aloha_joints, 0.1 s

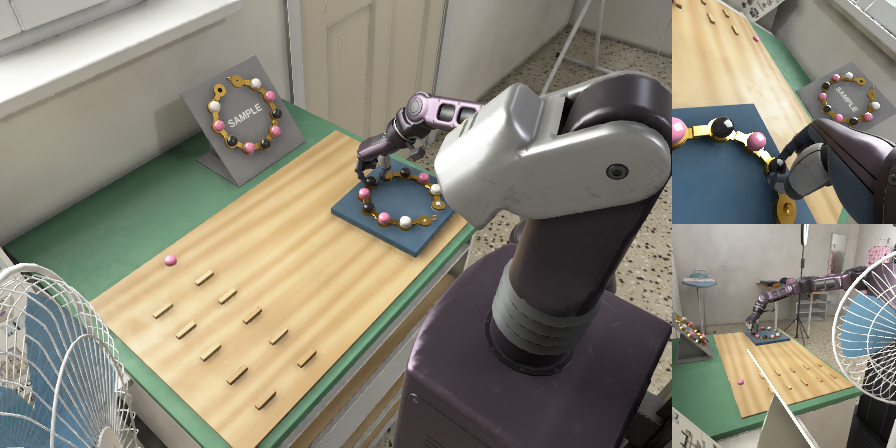R joints 64 66 -82 56 124 -46 -59, 523 -452 40, 1 0 -100, 87 50 1, 9, tips 14 24 104, 13 54 105, 5 38 53, -9 36 47, -18 35 43. Torso joints 580. Base. Camera 17 268 793, 45 -54 -71, -77 -64 0
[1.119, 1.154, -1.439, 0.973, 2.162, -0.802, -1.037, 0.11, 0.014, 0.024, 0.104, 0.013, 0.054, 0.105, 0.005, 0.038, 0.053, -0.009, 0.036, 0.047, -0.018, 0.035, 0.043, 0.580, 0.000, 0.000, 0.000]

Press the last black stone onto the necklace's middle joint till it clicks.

[1.120, 1.155, -1.438, 0.973, 2.161, -0.805, -1.037, 0.08, 0.015, 0.024, 0.104, 0.013, 0.053, 0.105, 0.005, 0.037, 0.053, -0.009, 0.035, 0.047, -0.018, 0.034, 0.043, 0.580, 0.000, 0.000, 0.000]
